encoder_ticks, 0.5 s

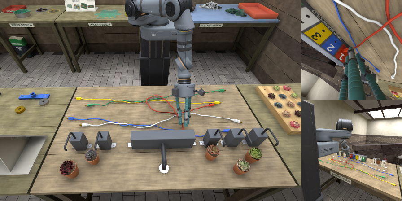R joints 47 -86 70 99 -141 32 -112, 623 122 71, 59 3 -81, -81 -4 -59, 28. Torso joints 910. Base. Camera 1082 -66 719, -69 2 -72, 3 100 0
2582,1072,2847,3173,440,2416,778,28,910,0,0,2048

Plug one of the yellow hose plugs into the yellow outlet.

2665,1010,2790,3185,258,2260,811,28,910,0,0,2048
